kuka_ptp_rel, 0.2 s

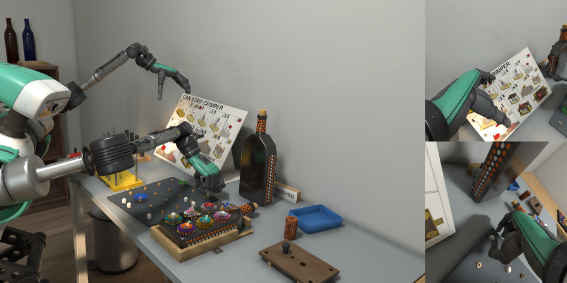R joints 129 11 -108 66 75 -89 98, 712 -77 25, 0 0 -100, 71 -71 0, 11, tips 18 29 106, 17 65 108, 6 43 74, -10 40 66, -21 40 60. L joints 141 55 -81 80 92 -75 35, 666 265 296, 20 -31 -93, -98 -4 -19, 96, tips 15 12 123, 21 -106 124, 4 -106 125, -13 -107 122, -28 -104 102. Torso joints 75. Base. Camera 354 -1146 555, 31 90 -30, 95 -31 4

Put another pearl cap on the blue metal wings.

R: PTP_REL {A1 -0.18, A2 -0.04, A3 -0.05, A4 -0.03, A5 -0.11, A6 0.11, A7 0.10}
R: GRIP(10.6)
